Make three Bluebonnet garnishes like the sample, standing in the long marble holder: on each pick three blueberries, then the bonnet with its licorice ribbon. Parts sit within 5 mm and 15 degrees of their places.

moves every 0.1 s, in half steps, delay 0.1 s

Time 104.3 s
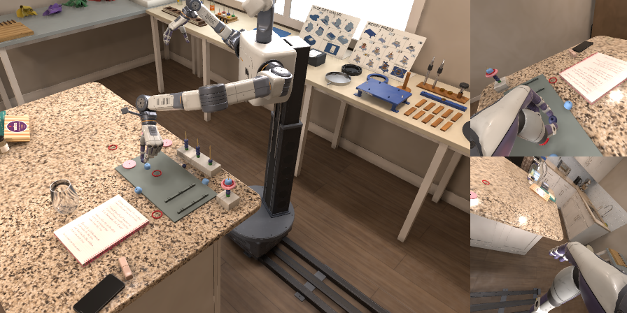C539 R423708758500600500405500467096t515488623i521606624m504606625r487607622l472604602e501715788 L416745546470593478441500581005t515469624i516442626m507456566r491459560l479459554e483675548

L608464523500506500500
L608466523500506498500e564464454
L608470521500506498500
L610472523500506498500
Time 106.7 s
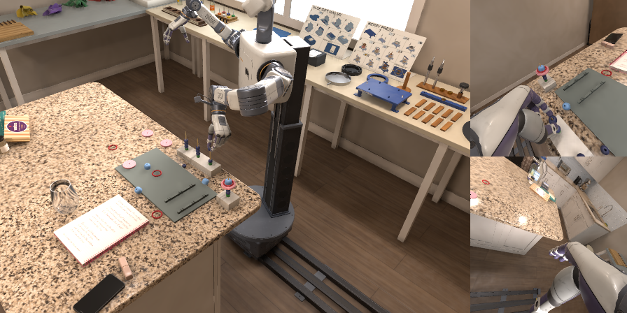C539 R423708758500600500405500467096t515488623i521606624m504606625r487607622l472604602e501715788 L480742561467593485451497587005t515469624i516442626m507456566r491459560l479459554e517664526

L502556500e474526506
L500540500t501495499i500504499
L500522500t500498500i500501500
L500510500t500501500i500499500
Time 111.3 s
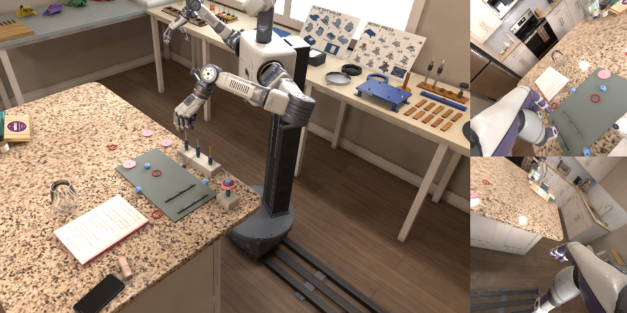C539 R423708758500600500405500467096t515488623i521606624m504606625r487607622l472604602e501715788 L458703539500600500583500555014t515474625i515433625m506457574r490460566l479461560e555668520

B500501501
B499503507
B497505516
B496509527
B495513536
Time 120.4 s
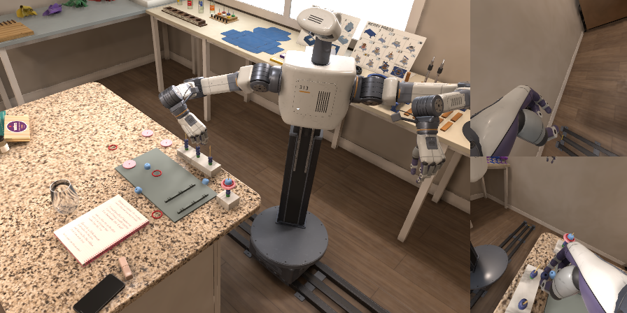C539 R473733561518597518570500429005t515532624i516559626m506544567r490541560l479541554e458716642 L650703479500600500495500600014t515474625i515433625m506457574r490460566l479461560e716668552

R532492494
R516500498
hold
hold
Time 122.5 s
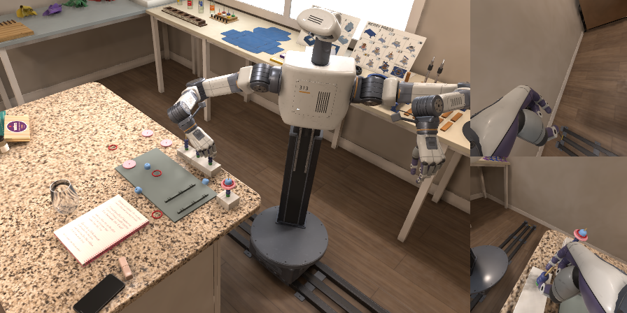C539 R478749560519596518570499429015t515525624i515567625m506544569r491540561l479540555e461720645 L650703479500600500495500600014t515474625i515433625m506457574r490460566l479461560e716668552

R500462500m500500502r499500502
R500434500m500500502r500500502l500500502
R500416500m500500502l500500502
R500418500m500500502r500500501
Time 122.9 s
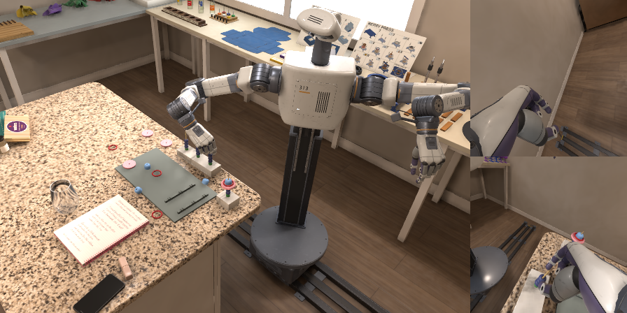C539 R478743560519596518570499429015t515526624i515568625m506544572r490540565l478540557e460719644 L650703479500600500495500600014t515474625i515433625m506457574r490460566l479461560e716668552

R500436500
R500460500502500500500m500500502l500499501
hold
R500496500l501499501
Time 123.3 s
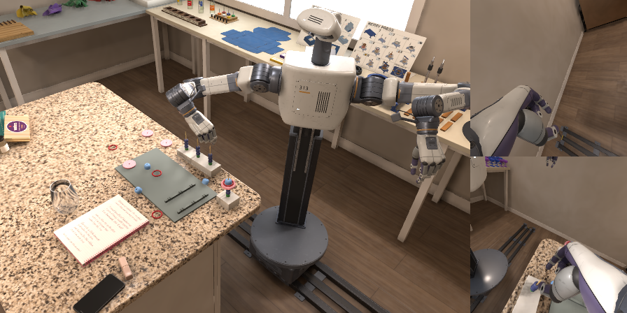C539 R478730560519596518570500429015t515526624i515568625m507544574r490540566l478540559e457716641 L650703479500600500495500600014t515474625i515433625m506457574r490460566l479461560e716668552

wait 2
Rt500499500i499501501
Rt500491501i499511502
Rt500478502i499523502
Rt500469500i500531498
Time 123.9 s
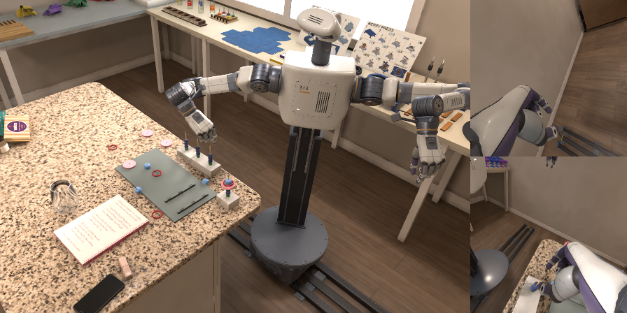C539 R478729560519596519570500429019t515524625i514572626m507544575r490540566l479539560e456715640 L650703479500600500495500600014t515474625i515433625m506457574r490460566l479461560e716668552

Rt500472497i501525496
hold
hold
hold
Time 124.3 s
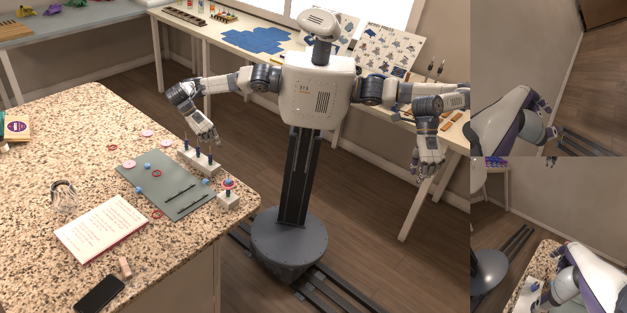C539 R478729560519596519570500429068t515491624i515604624m507544575r490540566l479539560e456715640 L650703479500600500495500600014t515474625i515433625m506457574r490460566l479461560e716668552

hold
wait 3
R476506502500502500500t500513502i500486502e500494502
R450514502498504502500t501516500i500482498
R420522506498508504500t500515497i500485495
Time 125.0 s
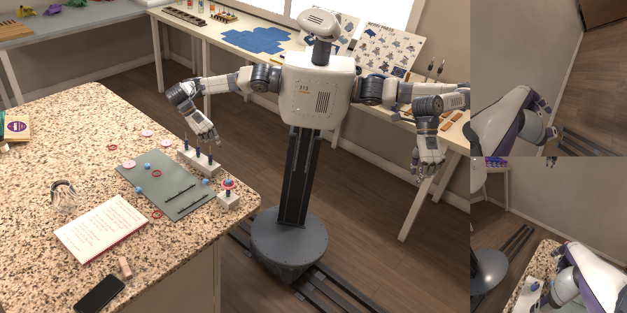C539 R477730560519596519570500428066t515491624i515601625m507544575r490540566l479539560e457715640 L650703479500600500495500600014t515474625i515433625m506457574r490460566l479461560e716668552

R402524505496512506500t500509493i500494494
R390526507496516508500
R388528507496518510500t500502503i500497501m500500498r500500499l500500499e500498502
R388528507496518510500t501499500i500500499m499500500r500500501l500501500e498494502
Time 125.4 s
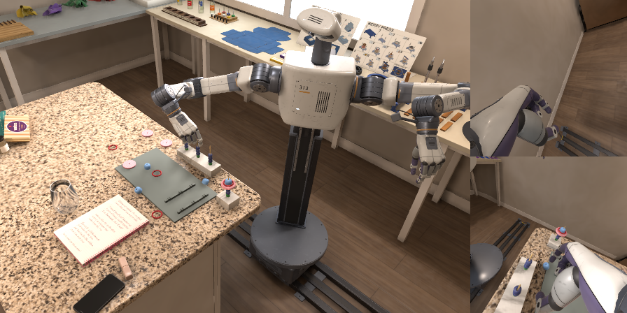C539 R459734561517597515564500423042t515508618i515586619m507544575r490540566l479539560e457716641 L650703479500600500495500600014t515474625i515433625m506457574r490460566l479461560e716668552

R388530505494520510500t502500497r500500501l500501500e496492498
R388530505494520512500t499500496m500500501l500500501
R388532505494522512500t499500498
R388534507494522512500
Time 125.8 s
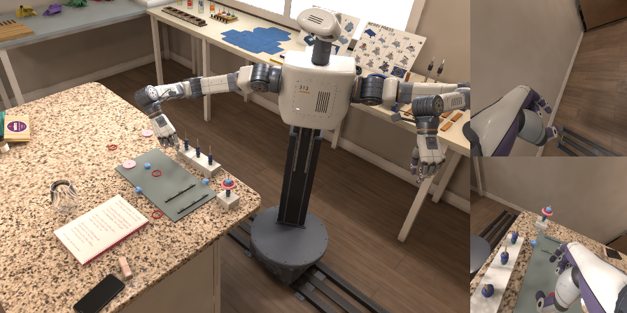C539 R438740562514599510554501416041t516508618i515585618m506544574r490540567l479540560e457715641 L650703479500600500495500600014t515474625i515433625m506457574r490460566l479461560e716668552

R390536507496522512500r500500499
R390536505496520512500e486478482
R390538505496520512500e482472476
R392544505494518512500e480470470
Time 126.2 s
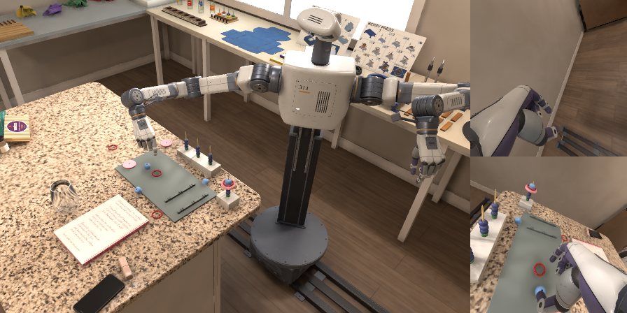C539 R416747563508600505541501409042t515508617i515585618m506544575r490540566l479539560e455713638 L650703479500600500495500600014t515474625i515433625m506457574r490460566l479461560e716668552

R396550505494518510500
R408554503496514508500
R424554504498512508500
R450546504498508508500
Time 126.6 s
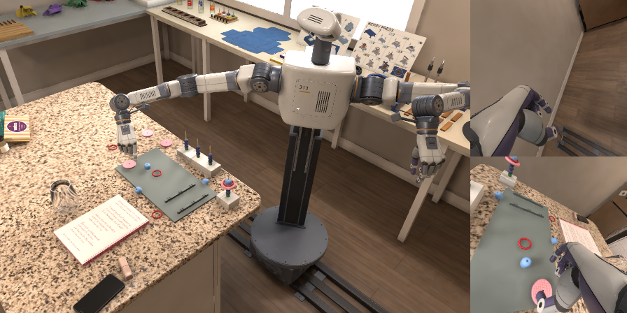C539 R396756564503600501530500405042t515508617i515585618m506544575r490540566l479539560e451707630 L650703479500600500495500600014t515474625i515433625m506457574r490460566l479461560e716668552

R474536502
R490520500
R496508500500502502500
R500502500
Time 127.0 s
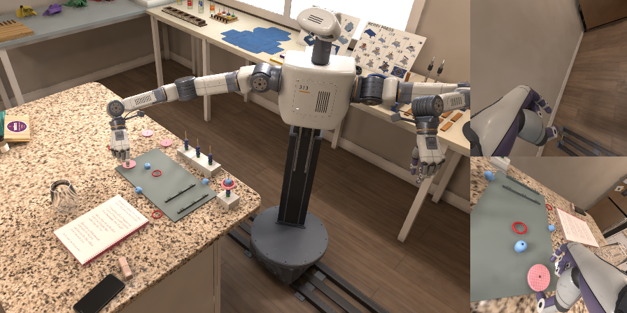C539 R389764564500600500527500404042t515508617i515585618m506544575r490540566l479539560e450708624 L650703479500600500495500600014t515474625i515433625m506457574r490460566l479461560e716668552

hold
hold
hold
R504512502
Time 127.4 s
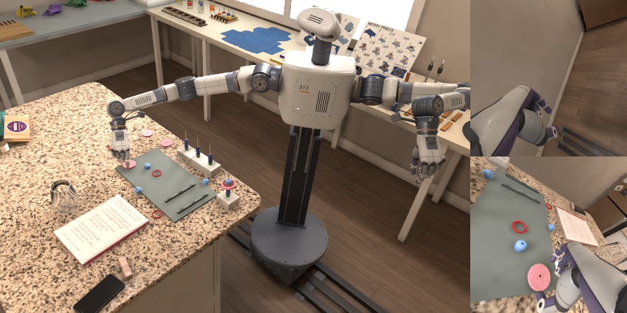C539 R389764564500600500526500403042t515508617i515585618m506544575r490540566l479539560e450708625 L650703479500600500495500600014t515474625i515433625m506457574r490460566l479461560e716668552

R506524502
R506530502
R502524500t500502497i500498497
R500518500t500504500i500496500m500500499l500500499
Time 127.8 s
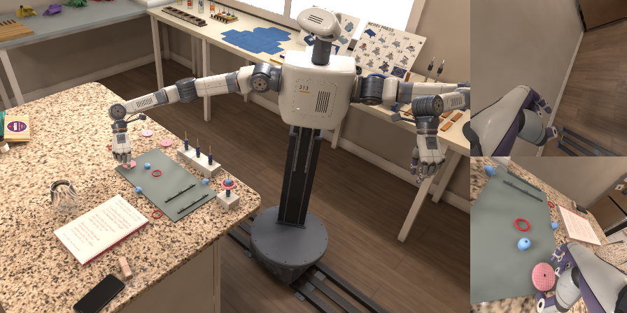C539 R390768565500600500526500403041t515508617i515585618m506544575r490540566l479539560e451710625 L650703479500600500495500600014t515474625i515433625m506457574r490460566l479461560e716668552

R500514500t500502498i500497495m500499500
R500510500t500501499i500499500
R500512500t500504499i500497500m500500498r500500499l501500499
R500510500t500507499i500495500m500500497r500500497l501500497
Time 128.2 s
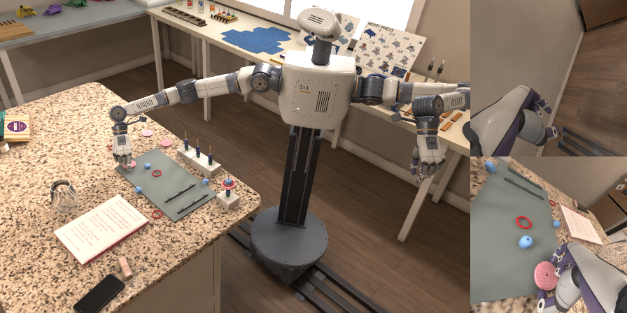C539 R390770565499600500526500403037t515511615i515582615m506543574r490540566l478539559e451711625 L650703479500600500495500600014t515474625i515433625m506457574r490460566l479461560e716668552

Rm500500497
Rt501505499m500500497r500500497l501500497
Ri501498499m500500497r500500497l501501498
R500510500m500500497l501501498
R500510500t500503499m500500497r500500497l500500498
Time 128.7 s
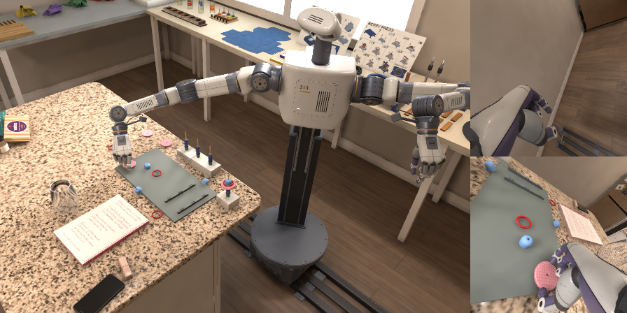C539 R390770565499600500526500403032t515514613i516578614m506543569r490540561l479540555e451711624 L650703479500600500495500600014t515474625i515433625m506457574r490460566l479461560e716668552

Rt500504499i500498499m500500497l500500498
R500510500i500498499m500500497r500501497l500500498
Ri500498499m500500497l500501498
Rt500503499m500501498
Rt501503499m500501498r499501499l500501499
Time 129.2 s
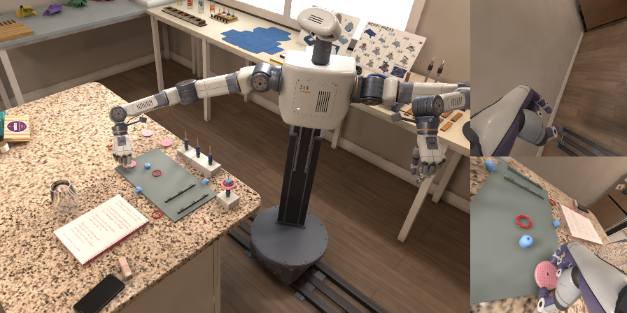C539 R390770565499600500526500403031t515515612i516578613m506543564r490541557l479540552e451712624 L650703479500600500495500600014t515474625i515433625m506457574r490460566l479461560e716668552

R500508500
hold
Ri500498499m500501500r500501499l500501499
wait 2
R500504500
hold
R500502500
R500494500t500503499r500501500
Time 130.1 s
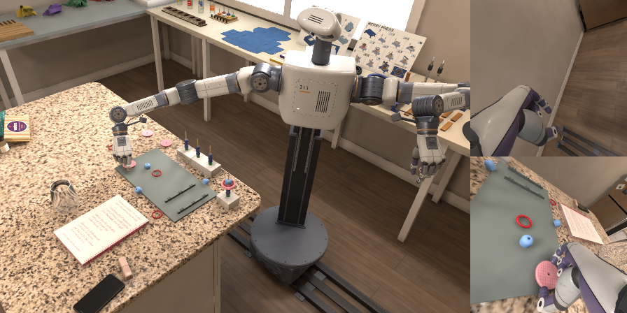C539 R390771565500600500526500403031t515516611i515577611m506545563r490542556l478542551e451712624 L650703479500600500495500600014t515474625i515433625m506457574r490460566l479461560e716668552

R500482500
R506464500i500497499
R516448500500496500500
R538440498500492500500
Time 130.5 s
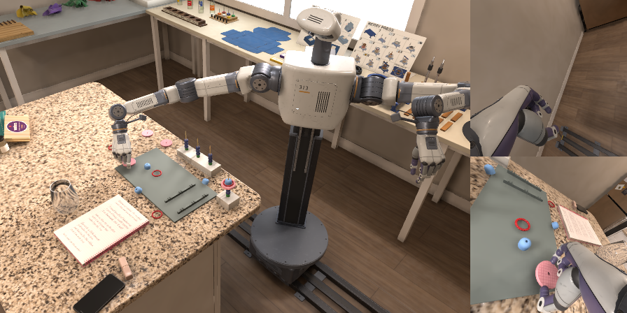C539 R391767565500600500526500403030t515517610i515577611m506545563r490543556l478542551e451710626 L650703478500600500495500600014t515474625i515433625m506457574r490460566l479461560e716668552

R560434496500488498500
R580438496500486498500
R592440497500484500500
R600448497500482500500e526526548
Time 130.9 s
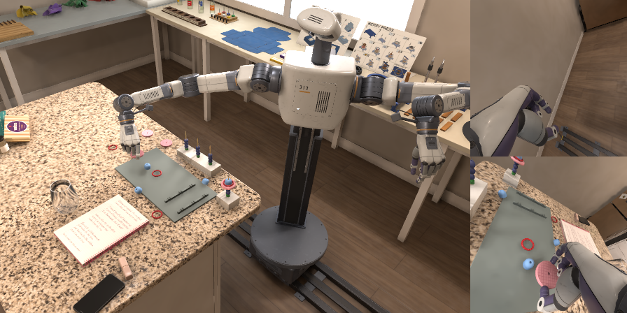C539 R403754564500600500534500406029t515517610i516577611m506545563r490543556l478542551e453709635 L650703479500600500495500600014t515474625i515433625m506457574r490460566l479461560e716668552

R606454495500482498500e524522542
R608460493500480498500
R612464493500478498500
R612466493500478498500
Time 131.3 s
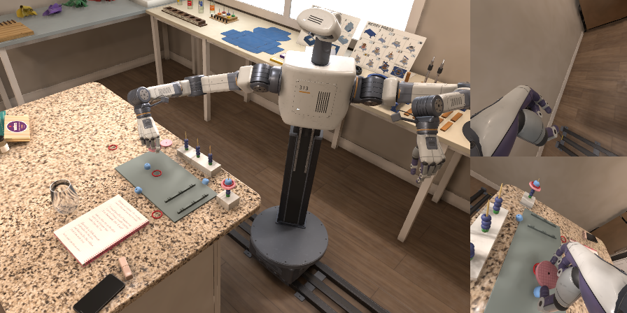C539 R423745563499600500545501411029t515517610i516576611m506545563r490543556l478542551e458714644 L650703479500600500495500600014t515474625i515433625m506457574r490460566l479461560e716668552

R614468493500478498500e518516520
R614472493500478498500e514510516
R614476493500478496500e512510512
R616478493500480496500e510512508
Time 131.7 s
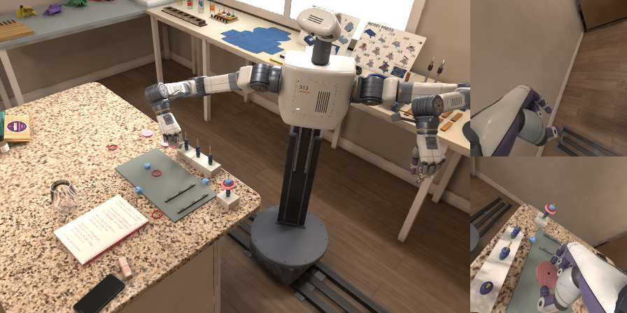C539 R445739562499600500558501418029t515517610i516576611m506545563r490543556l478542551e461718648 L650703479500600500495500600014t515474625i515433625m506457574r490460566l479461560e716668552

R614480493500482498500e506506506
R612484493500482498500
R604488493500486498500
R588494495498490498500
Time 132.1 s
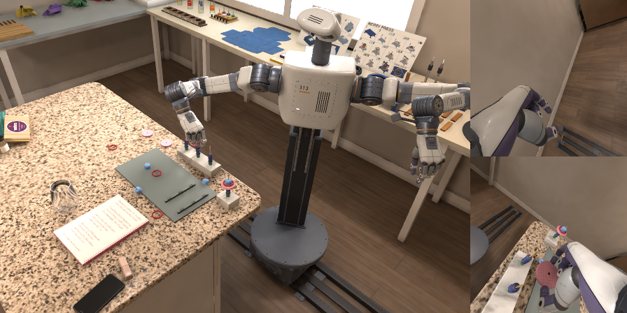C539 R467736561499600500567501426029t515517610i516576611m506545563r490543556l478542551e463719650 L650703479500600500495500600014t515474625i515433625m506457574r490460566l479461560e716668552

R564500496498494498500
R540502496500496498500
R518502498
hold
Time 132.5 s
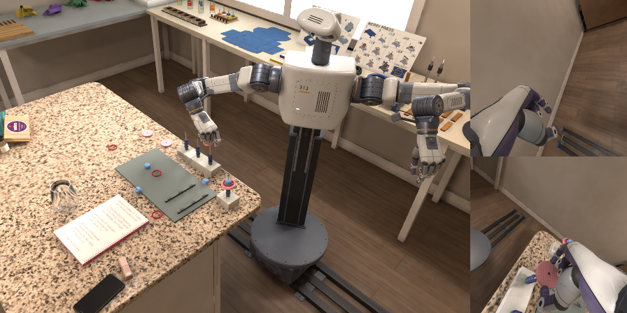C539 R478735561499600500570501429029t515517610i516576611m506545563r490543556l478542551e463720650 L650703479500600500495500600014t515474625i515433625m506457574r490460566l479461560e716668552

R500500500
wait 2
R498510498498500500500
R498522498498500502500
R498532498
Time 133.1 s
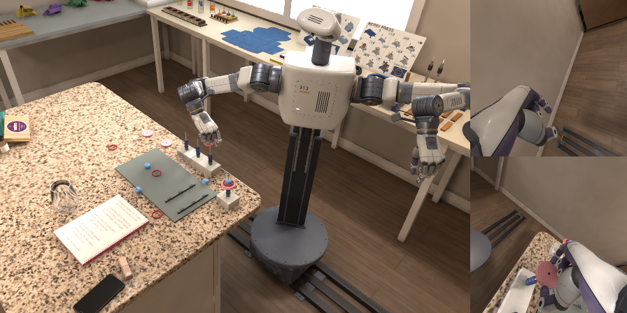C539 R479736561500600500570500429029t515517610i516576611m506545563r490543556l478542551e463720650 L650703479500600500495500600014t515474625i515433625m506457574r490460566l479461560e716668552

R500534500500500502500
R500538500
R500540500e510504512
R500538500e510502512
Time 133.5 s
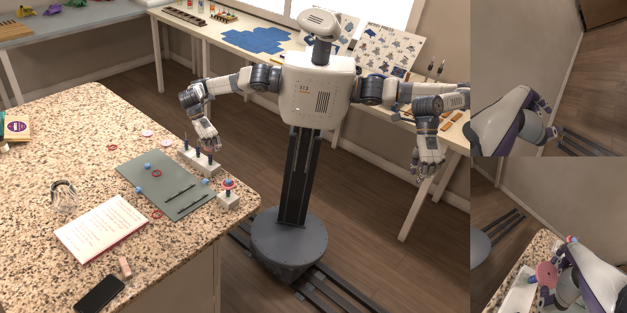C539 R478742561499600500570501429029t515517610i516576611m506545563r490543556l478542551e465722651 L650703479500600500495500600014t515474625i515433625m506457574r490460566l479461560e716668552

R500534500i500499500
R500524500t500501500
Rt500499501i500501501
R500504500t499497505i500502505
